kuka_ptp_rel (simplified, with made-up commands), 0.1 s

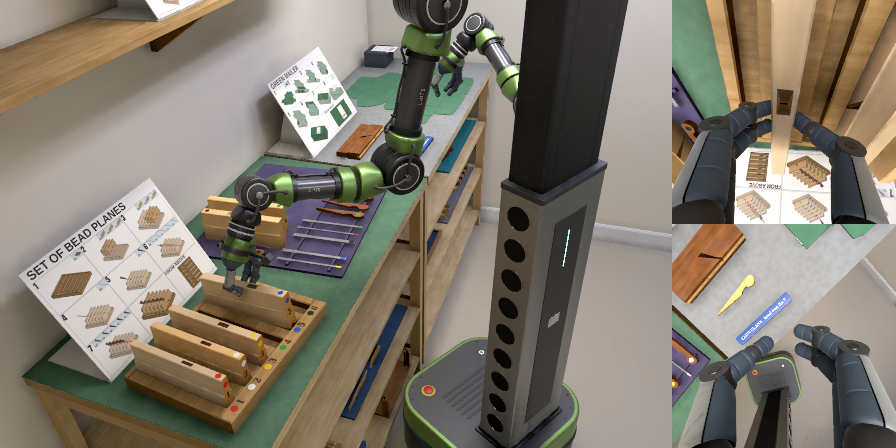R joints 18 -1 120 43 -101 91, 502 -270 219, 34 -6 -94, -18 -98 0, 22, tips 0 -20 146, 12 19 147, -12 19 147. L joints 75 7 95 -19 -69 -136, 195 698 114, 14 1 -99, -40 91 -5, 17, tips 0 16 145, 12 -18 146, -12 -18 146. Torso joints 830. Base. Camera -811 1113 972, 69 -47 -55, -61 -79 -8

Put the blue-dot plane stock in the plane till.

R: GRIP(22.2)
L: PTP_REL {A1 0.80, A2 -0.65, A3 0.30, A4 1.12, A5 1.08, A6 -0.37}
L: GRIP(2.4)
